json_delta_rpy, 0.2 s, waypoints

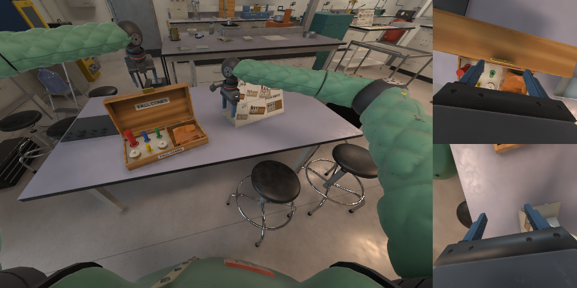R 802 -65 192, 0 0 -100, 89 45 0, 81. L 871 351 311, 23 11 -97, 45 -89 0, 84. Base. Head 0 46. Camera 145 2 622, 69 0 -72, 0 -100 0

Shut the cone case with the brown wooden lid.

{"right": {"position": {"x": 0.1, "y": 0.0, "z": -0.1}}, "left": {"position": {"x": 1.2, "y": 2.9, "z": -11.9}, "rotation": {"roll": 0.4, "pitch": 0.0, "yaw": 0.0}, "grip": 0.73}}
